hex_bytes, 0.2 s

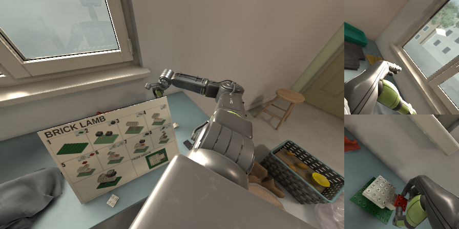R -92 461 615, 1 100 -1, -56 1 83, 17, tips 17 22 107, 18 64 108, 7 45 63, -10 43 56, -22 42 51. L -525 194 -4, -13 12 98, 99 2 13, 96, tips 15 12 123, 21 -106 124, 4 -106 125, -13 -107 122, -28 -104 102. Head -59 44. Camera 1281, 0 70 72, 100 0 0

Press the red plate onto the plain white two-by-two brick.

84680D8287F08178ACDB37EE7D58117FF82B812800800800800800800800800800800801804801800800000800800800800800800800800800800800800800800800800800
